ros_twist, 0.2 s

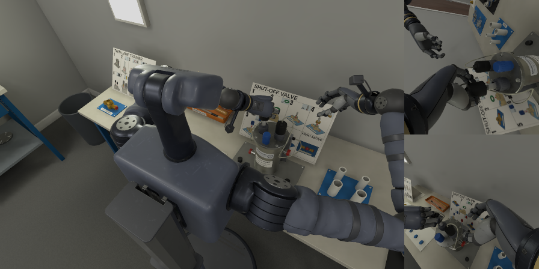R 502 -241 443, -14 62 -77, 98 21 0, 39, tips 15 20 124, 24 74 126, 6 74 125, -10 40 66, -21 39 59. L 485 -52 361, 68 12 -72, -16 99 0, 34, tips 14 -22 125, 24 -72 126, 6 -72 125, -10 -42 56, -22 -42 51. Base. Camera -184 -274 1034, 51 43 -75, 53 -84 -12

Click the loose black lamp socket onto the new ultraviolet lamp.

right_twist: {linear: {x: 0.000, y: 0.000, z: 0.000}, angular: {x: 0.00, y: 0.00, z: 0.00}}
right_gripper: {position: 0.040}
right_thumb: {thumb_x: 0.000, thumb_y: 0.000, thumb_z: 0.000}
right_index: {index_x: 0.000, index_y: 0.000, index_z: 0.000}
right_middle: {middle_x: 0.000, middle_y: 0.000, middle_z: 0.000}
right_ring: {ring_x: 0.000, ring_y: 0.000, ring_z: 0.000}
right_little: {little_x: 0.000, little_y: 0.000, little_z: 0.000}
left_twist: {linear: {x: 0.002, y: -0.005, z: 0.003}, angular: {x: -0.01, y: 0.01, z: 1.17}}
left_gripper: {position: 0.020}
left_thumb: {thumb_x: 0.000, thumb_y: 0.000, thumb_z: 0.000}
left_index: {index_x: 0.000, index_y: 0.000, index_z: 0.000}
left_middle: {middle_x: 0.000, middle_y: 0.000, middle_z: 0.000}
left_ring: {ring_x: 0.000, ring_y: 0.000, ring_z: 0.000}
left_little: {little_x: 0.000, little_y: 0.000, little_z: 0.000}
cmd_vel: {linear: {x: 0.000, y: 0.000}, angular: {z: 0.00}}
